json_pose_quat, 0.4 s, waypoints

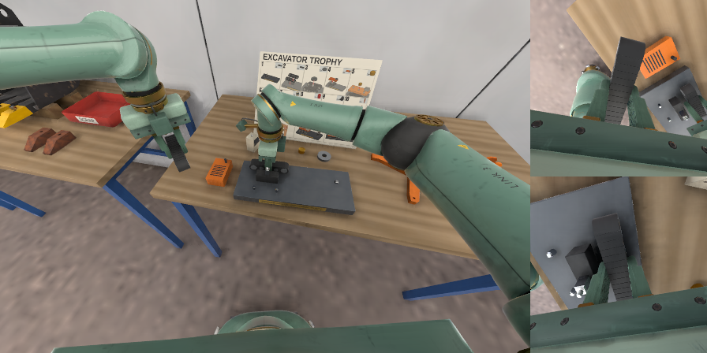R 563 -39 51, 1 0 -100, 98 -20 1, 25. L 507 197 181, 0 -1 -100, 48 -88 1, 25. Base. Camera 170 -4 479, 63 -3 -78, -5 -100 0
{"right": {"position": [0.563, -0.039, 0.051], "rotation": [0.004, 0.776, 0.631, 0.002], "gripper": 0.025}, "left": {"position": [0.507, 0.197, 0.181], "rotation": [0.004, 0.969, 0.247, 0.000], "gripper": 0.025}, "base": [0.000, 0.000, 0.000]}

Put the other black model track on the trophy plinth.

{"right": {"position": [0.563, -0.040, 0.043], "rotation": [-0.003, 0.774, 0.633, 0.001], "gripper": 0.036}, "left": {"position": [0.507, 0.198, 0.181], "rotation": [0.006, 0.968, 0.249, -0.003], "gripper": 0.016}, "base": [0.000, 0.000, 0.001]}
